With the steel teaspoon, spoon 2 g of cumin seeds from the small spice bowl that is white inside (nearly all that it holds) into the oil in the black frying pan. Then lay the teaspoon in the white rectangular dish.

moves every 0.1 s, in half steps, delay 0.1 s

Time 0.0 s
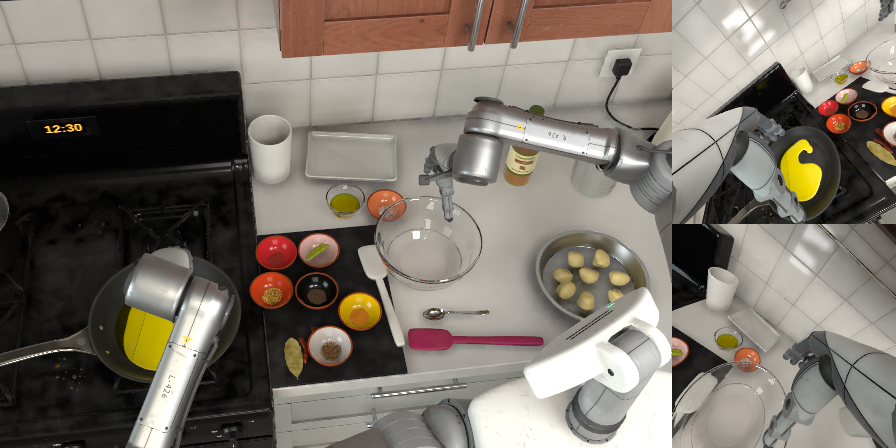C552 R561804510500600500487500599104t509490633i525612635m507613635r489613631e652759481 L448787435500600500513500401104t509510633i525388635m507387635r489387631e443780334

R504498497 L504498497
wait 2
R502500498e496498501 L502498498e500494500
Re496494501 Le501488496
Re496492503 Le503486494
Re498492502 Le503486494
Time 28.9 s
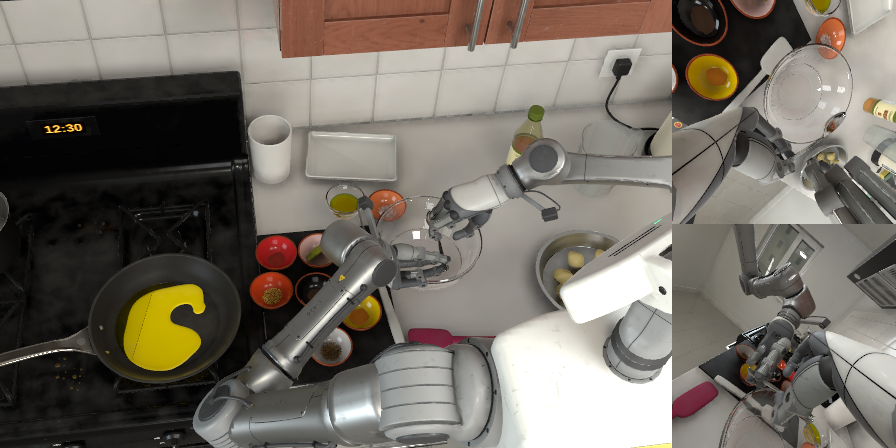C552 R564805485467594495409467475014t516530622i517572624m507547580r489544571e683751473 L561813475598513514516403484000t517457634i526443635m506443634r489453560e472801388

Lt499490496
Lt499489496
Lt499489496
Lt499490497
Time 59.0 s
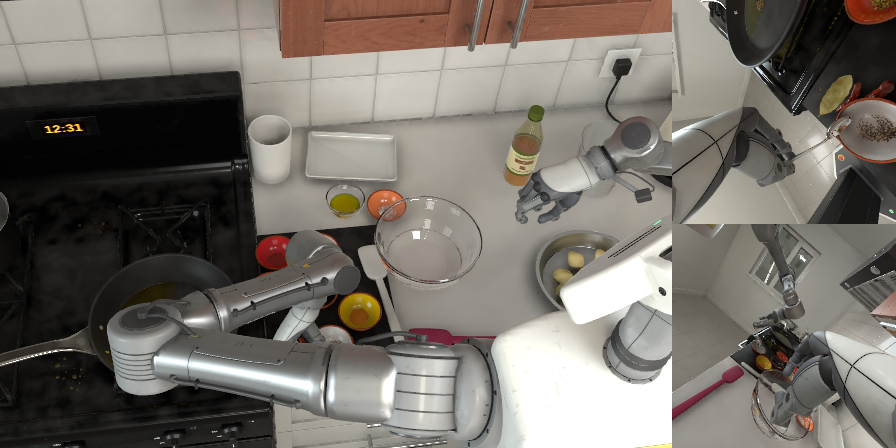C552 R601796487468594495409467475014t516530622i517572624m507547580r489544571e713744457 L504830426547570447588461526000t517458634i525444635m507444634r489453560e447753401

L509512509487508508500t496489496e526510553
L508514503495504505500t496489496e517504534
L512510496497502505500t496489496e514506526
L518502498497500505500t496489496
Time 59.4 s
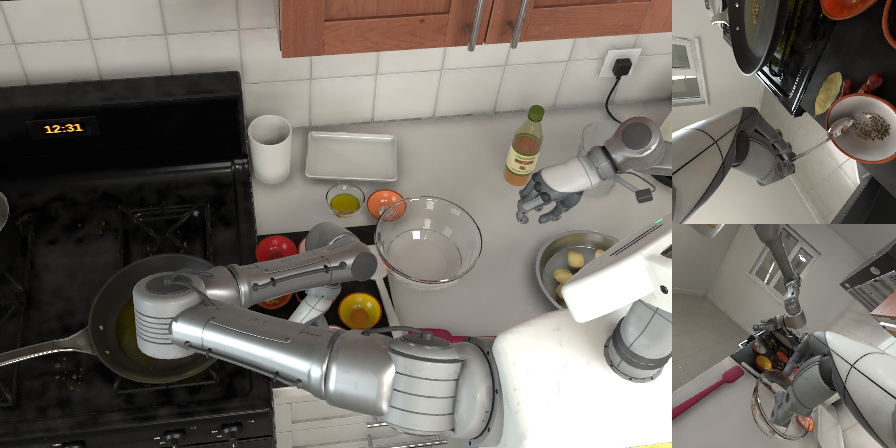C552 R602796487467594495409467475014t516530622i517572624m507547580r489544571e713744457 L506833428540568438591468524000t517458634i526445636m507444634r489453560e451754409

L524498499499496504500t496489496m499505497
L528500498503492504500t496489496
L528504496508490503500t496489496
L524506497512490500500t496489496
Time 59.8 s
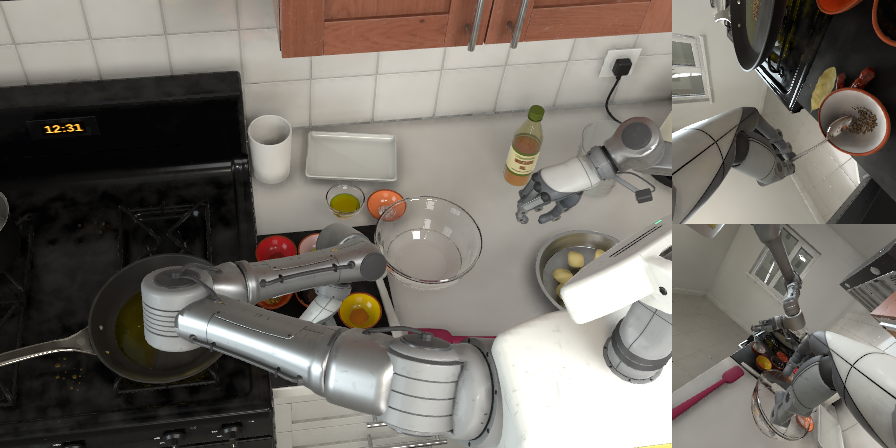C552 R602796487467594495409467475014t516530622i517572624m507547580r489544571e713745457 L511833428540569440591470528000t517458634i526444636m507444634r489453560e452756411

L518508498516494496500t496489496
L510512499521498493500t496489496
L504512499525500490500t496489496
L502510500526500486500t496489496
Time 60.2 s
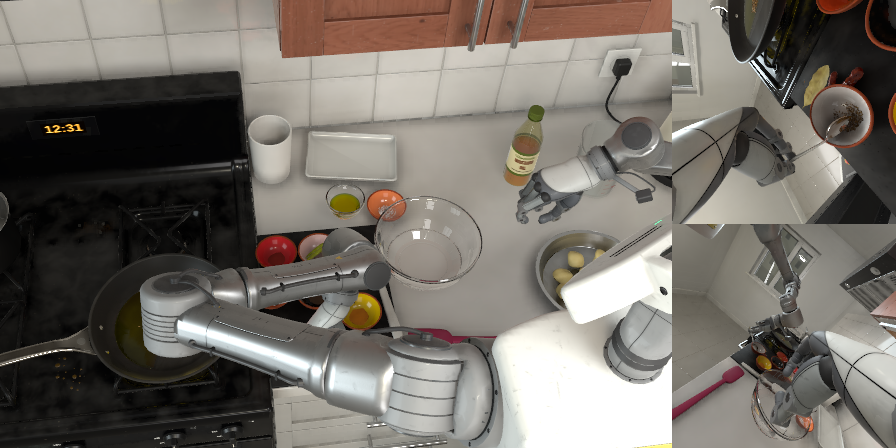C552 R602796487467594495409467474014t516530622i517572624m507547580r489544571e713745457 L514836428544575450590465527000t517458634i526444636m507444634r489453560e450757406

L502510498526496480500t496489496
L501512494525492474500t496489496m500504498
L499512492522490471500t496489496i498506497
L497512490522488467500t496489496
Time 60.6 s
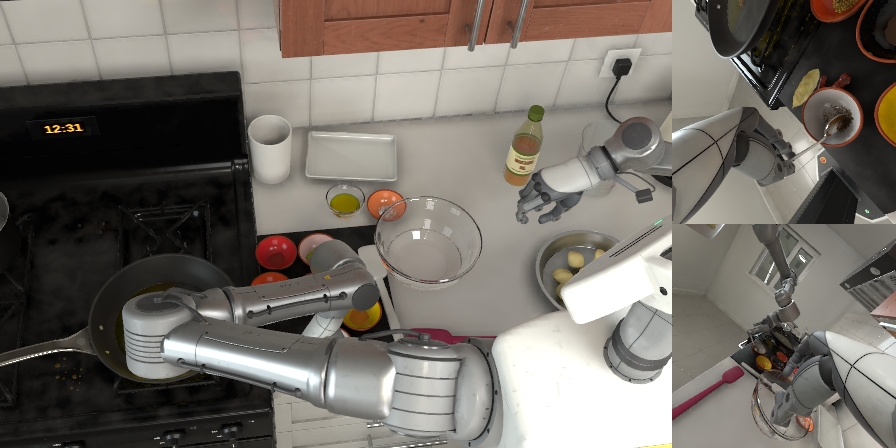C552 R602796487467594495409467474014t516530622i517572624m507547580r489544571e713745457 L515838429557575465582448522000t517458634i526444636m507444634r489453560e445754394

L497512490519486465500t496489496
L497512492515484466500t496489496
L497510494515484464500t496489496i498507497
L499512494515486462500t496489496
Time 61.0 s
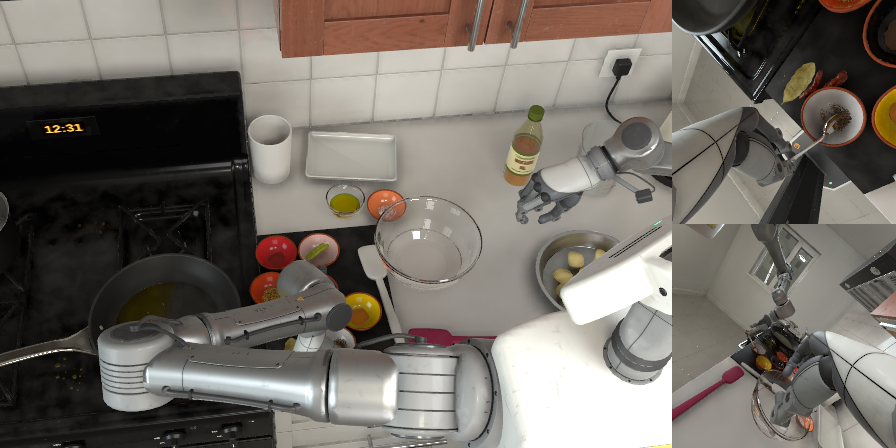C552 R602796486467594495409467474014t516530622i517572624m507547580r489544571e713745457 L515841428576562480565427521000t517458634i526443635m507444634r489453560e441750381

L499512494513488462500t496489497
L499512494511488462500t496489497
L499510494509486462500t496489497
L501510494507486461500t496489496
